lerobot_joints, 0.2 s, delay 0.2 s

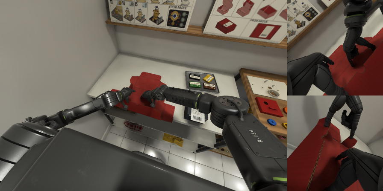R joints 69 4 -108 67 77 -26 -1, 494 124 792, 1 1 -100, 34 94 1, 59, tips 14 -11 102, 14 85 105, 5 37 62, -8 34 56, -18 33 50. L joints 1 54 -31 121 9 -44 46, 460 222 851, 27 -6 -96, -94 21 -28, 52, tips 12 3 105, 13 -87 104, 5 -37 63, -8 -34 55, -18 -33 50. Torso joints 759. Base. Head 18 55. Camera 118 22 1419, 55 18 -82, 31 -95 0
{"right_j1.pos": 68.7, "right_j2.pos": 4.4, "right_j3.pos": -108.3, "right_j4.pos": 67.2, "right_j5.pos": 77.3, "right_j6.pos": -26.4, "right_j7.pos": -1.3, "right_grip.pos": 74, "right_thumb_x.pos": 14.2, "right_thumb_y.pos": -10.9, "right_thumb_z.pos": 102.2, "right_index_x.pos": 14.1, "right_index_y.pos": 85.2, "right_index_z.pos": 105.0, "right_middle_x.pos": 5.4, "right_middle_y.pos": 36.7, "right_middle_z.pos": 62.3, "right_ring_x.pos": -8.4, "right_ring_y.pos": 33.5, "right_ring_z.pos": 55.8, "right_little_x.pos": -17.9, "right_little_y.pos": 32.7, "right_little_z.pos": 50.4, "left_j1.pos": 1.1, "left_j2.pos": 53.8, "left_j3.pos": -31.5, "left_j4.pos": 121.1, "left_j5.pos": 9.0, "left_j6.pos": -44.2, "left_j7.pos": 46.1, "left_grip.pos": 64, "left_thumb_x.pos": 12.4, "left_thumb_y.pos": 2.6, "left_thumb_z.pos": 104.7, "left_index_x.pos": 12.6, "left_index_y.pos": -87.1, "left_index_z.pos": 104.5, "left_middle_x.pos": 5.4, "left_middle_y.pos": -36.7, "left_middle_z.pos": 62.6, "left_ring_x.pos": -8.4, "left_ring_y.pos": -33.7, "left_ring_z.pos": 55.4, "left_little_x.pos": -18.2, "left_little_y.pos": -32.9, "left_little_z.pos": 50.1, "t1.pos": 759.4, "forward.pos": 0.0, "left.pos": 0.0, "turn_left.pos": 0.0, "pan.pos": 18.0, "tilt.pos": 55.0}

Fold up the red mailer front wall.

{"right_j1.pos": 68.0, "right_j2.pos": 3.9, "right_j3.pos": -108.7, "right_j4.pos": 66.1, "right_j5.pos": 77.5, "right_j6.pos": -26.7, "right_j7.pos": -1.8, "right_grip.pos": 55, "right_thumb_x.pos": 15.9, "right_thumb_y.pos": -5.9, "right_thumb_z.pos": 103.2, "right_index_x.pos": 14.6, "right_index_y.pos": 75.2, "right_index_z.pos": 106.9, "right_middle_x.pos": 5.4, "right_middle_y.pos": 37.2, "right_middle_z.pos": 62.5, "right_ring_x.pos": -8.4, "right_ring_y.pos": 33.5, "right_ring_z.pos": 55.8, "right_little_x.pos": -17.8, "right_little_y.pos": 32.6, "right_little_z.pos": 50.6, "left_j1.pos": -10.9, "left_j2.pos": 64.2, "left_j3.pos": -24.6, "left_j4.pos": 131.0, "left_j5.pos": 5.1, "left_j6.pos": -39.5, "left_j7.pos": 53.3, "left_grip.pos": 66, "left_thumb_x.pos": 12.5, "left_thumb_y.pos": 4.4, "left_thumb_z.pos": 103.7, "left_index_x.pos": 12.5, "left_index_y.pos": -87.3, "left_index_z.pos": 104.6, "left_middle_x.pos": 5.4, "left_middle_y.pos": -35.9, "left_middle_z.pos": 62.6, "left_ring_x.pos": -8.3, "left_ring_y.pos": -33.6, "left_ring_z.pos": 55.2, "left_little_x.pos": -17.7, "left_little_y.pos": -32.9, "left_little_z.pos": 49.3, "t1.pos": 758.0, "forward.pos": 0.0, "left.pos": 0.0, "turn_left.pos": 0.0, "pan.pos": 18.0, "tilt.pos": 55.0}
